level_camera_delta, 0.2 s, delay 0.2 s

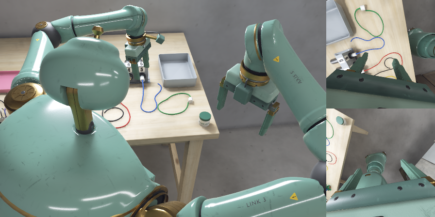R 214 531 538, -1 100 1, 74 1 -68, 110. L -47 716 953, 13 99 -4, -39 2 -92, 70. Camera 908, 3 69 72, 100 -5 0

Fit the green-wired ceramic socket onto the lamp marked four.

R513496488499500499500 L563551500496562493487
